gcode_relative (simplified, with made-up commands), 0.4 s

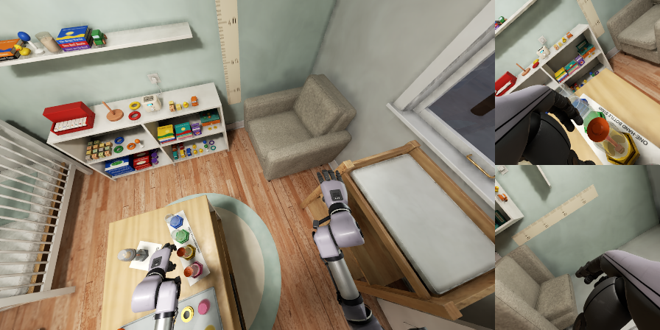R 408 -370 1163, 42 -38 -82, 89 2 45, 96, tips 15 -12 123, 26 105 124, 5 106 125, -16 106 122, -40 102 103. L 284 315 948, 0 0 -100, -100 -9 0, 50, tips 15 -14 124, 23 -79 125, 5 -79 125, -11 -40 66, -27 -38 59. Base. Camera 224 -13 1800, 48 -9 -87, -19 -98 0

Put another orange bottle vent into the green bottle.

T2 G91 G1 X-9.7 Y12.5 Z8.0 A-0.2 B0.0 C5.2 S49.8
